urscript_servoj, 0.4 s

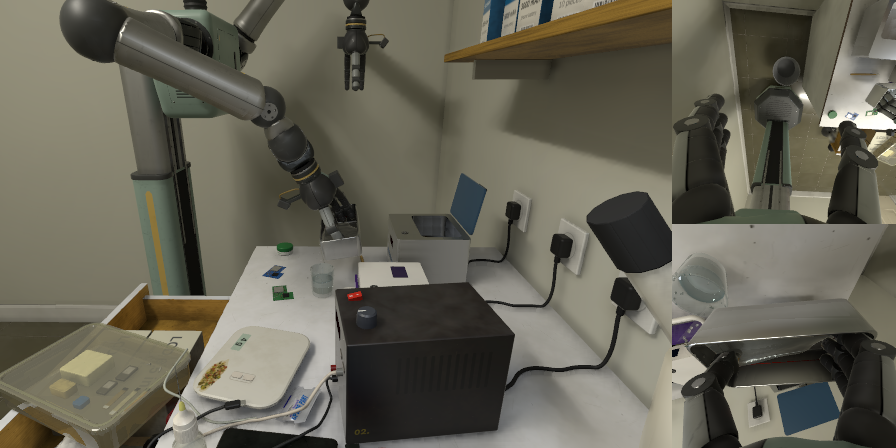R joints 78 91 -105 113 -34 -7 17, 480 -438 123, 47 21 -86, -2 98 22, 95, tips 0 -60 146, 23 52 147, 0 52 147, -23 52 147. L joints 141 -1 -125 88 -55 52 -91, 517 -26 430, 0 0 -100, 0 -100 0, 126, tips 0 76 145, 23 -74 147, 0 -74 147, -23 -74 147. Torso joints 772. Camera 481 -1253 427, -2 94 -34, 100 2 0
servoj([1.3655, 1.5896, -1.8340, 1.9722, -0.5956, -0.1156, 0.2950]) # right
rq_move(63) # right
set_thumb([0.000, -0.060, 0.146]) # right
set_index([0.023, 0.052, 0.147]) # right
set_middle([0.000, 0.052, 0.147]) # right
set_ring([-0.023, 0.052, 0.147]) # right
servoj([2.4631, -0.0178, -2.1901, 1.5378, -0.9637, 0.9105, -1.5865]) # left
rq_move(0) # left
set_thumb([0.000, 0.076, 0.145]) # left
set_index([0.023, -0.074, 0.147]) # left
set_middle([0.000, -0.074, 0.147]) # left
set_ring([-0.023, -0.074, 0.147]) # left
set_torso([0.772])

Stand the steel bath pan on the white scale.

servoj([1.3746, 1.5721, -1.8203, 1.9798, -0.6468, -0.1503, 0.3119]) # right
rq_move(0) # right
set_thumb([0.000, -0.086, 0.135]) # right
set_index([0.023, 0.066, 0.144]) # right
set_middle([0.000, 0.069, 0.143]) # right
set_ring([-0.023, 0.068, 0.143]) # right
servoj([2.4634, -0.0170, -2.1896, 1.5389, -0.9636, 0.9100, -1.5861]) # left
